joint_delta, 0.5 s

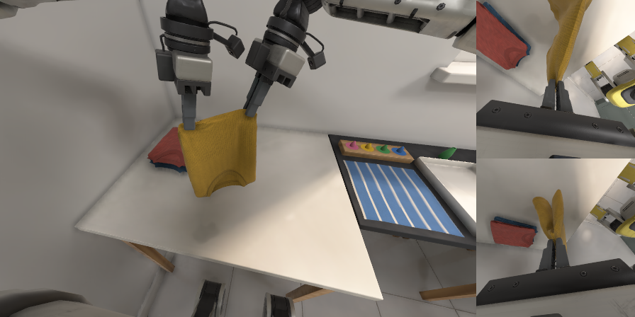R joints 112 12 -95 71 -48 85 -62, 443 43 272, -22 36 -91, -85 -52 0, 4. L joints 123 35 -101 103 120 -104 9, 373 155 271, -11 17 -98, -85 -52 0, 5. Torso joints 303. Base. Camera 121 14 439, 70 12 -70, 17 -99 0

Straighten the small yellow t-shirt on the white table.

R529539481591494407674496 L517505468477464496306495 B500500500
